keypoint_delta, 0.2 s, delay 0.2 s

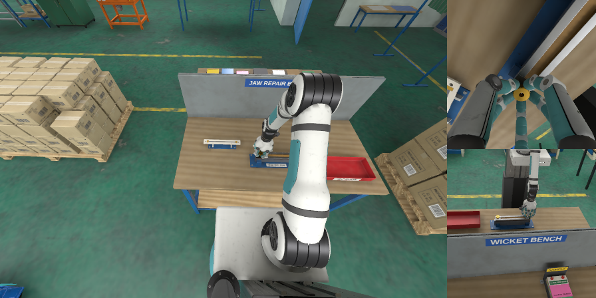R 233 845 541, 0 100 0, -34 0 -94, 23, tips 0 -19 146, 18 -6 146, 11 16 146, -12 16 147, -18 -6 146. Base. Camera 944, 0 83 56, 100 0 0

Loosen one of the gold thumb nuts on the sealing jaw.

R500499500504501503497500496t500499500i501500500m500501500r499500500l500499500 B500500500
